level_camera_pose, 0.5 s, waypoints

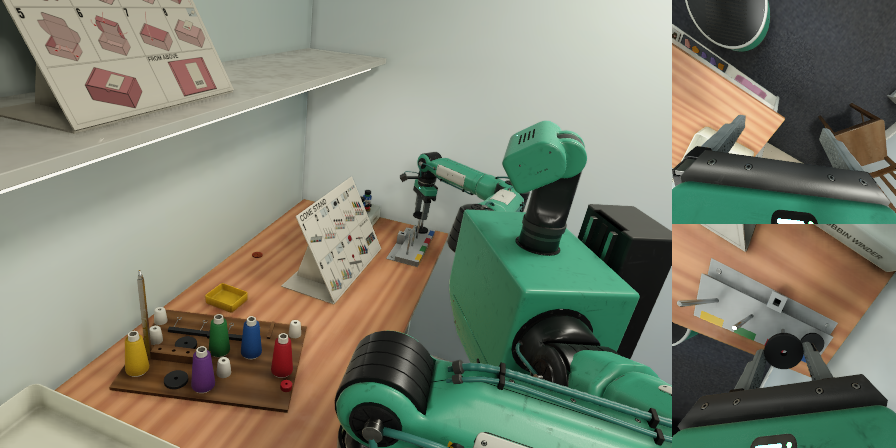R 392 751 1711, 0 100 0, -24 -1 97, 55. L 65 495 297, 0 100 0, 6 0 -100, 110. Base. Camera 881, 4 43 90, 100 -8 0
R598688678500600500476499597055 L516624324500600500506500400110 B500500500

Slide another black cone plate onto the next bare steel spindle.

R598695677500600500476499597045
